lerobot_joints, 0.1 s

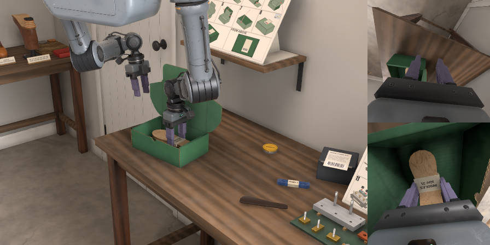R joints 4 7 -43 76 -29 -73 -10, 316 -30 46, -1 0 -100, -99 16 1, 53. L joints 7 -12 25 86 -69 -96 -54, 423 206 158, -2 -17 -99, 99 -16 1, 40. Torso joints 697. Base. Camera -1021 -898 850, 77 48 -42, 53 -85 0
{"right_j1.pos": 4.2, "right_j2.pos": 7.1, "right_j3.pos": -42.7, "right_j4.pos": 76.1, "right_j5.pos": -29.0, "right_j6.pos": -72.9, "right_j7.pos": -10.2, "right_grip.pos": 57, "left_j1.pos": 7.2, "left_j2.pos": -11.8, "left_j3.pos": 24.9, "left_j4.pos": 85.6, "left_j5.pos": -68.6, "left_j6.pos": -95.5, "left_j7.pos": -54.1, "left_grip.pos": 43, "t1.pos": 696.9, "forward.pos": 0.0, "left.pos": 0.0, "turn_left.pos": 0.0}

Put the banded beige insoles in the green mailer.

{"right_j1.pos": 6.4, "right_j2.pos": 6.8, "right_j3.pos": -45.5, "right_j4.pos": 70.2, "right_j5.pos": -26.4, "right_j6.pos": -68.3, "right_j7.pos": -10.8, "right_grip.pos": 73, "left_j1.pos": 7.2, "left_j2.pos": -11.8, "left_j3.pos": 24.9, "left_j4.pos": 85.5, "left_j5.pos": -68.6, "left_j6.pos": -95.6, "left_j7.pos": -54.2, "left_grip.pos": 43, "t1.pos": 697.0, "forward.pos": 0.0, "left.pos": 0.0, "turn_left.pos": 0.0}
